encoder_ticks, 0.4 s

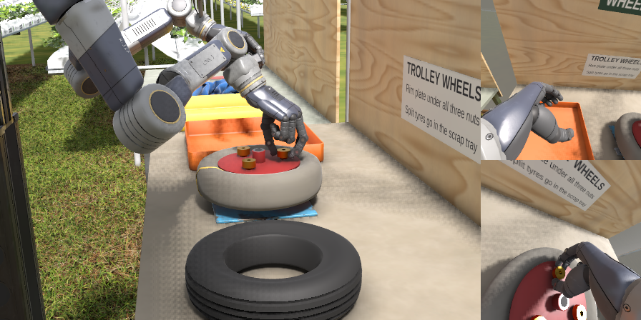R joints 19 36 -72 92 -2 -96 79, 493 -70 110, 0 1 -100, 89 -46 -1, 24, tips 15 28 124, 23 67 125, 6 66 125, -10 40 66, -21 39 59. L joints 95 30 -68 109 65 -71 18, 463 296 239, 23 -64 -73, -96 -28 -6, 63, tips 15 -8 124, 21 -86 125, 4 -86 125, -12 -87 122, -28 -89 109. Torso joints 716. Base. Camera 286 -1257 457, 9 95 -29, 99 -11 -3
2269,2456,1229,3095,2026,960,2944,24,15,28,124,23,67,125,6,66,125,-10,40,66,-21,39,59,3133,2389,1272,3287,2792,1243,2250,63,15,-8,124,21,-86,125,4,-86,125,-12,-87,122,-28,-89,109,716,0,0,2048

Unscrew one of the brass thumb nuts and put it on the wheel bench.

2460,2468,1110,3164,2154,1171,2628,8,16,43,119,23,58,123,6,57,122,-10,40,64,-21,39,57,3135,2388,1271,3287,2793,1243,2248,64,15,-7,124,21,-86,125,4,-86,125,-12,-87,122,-28,-89,110,717,0,0,2048
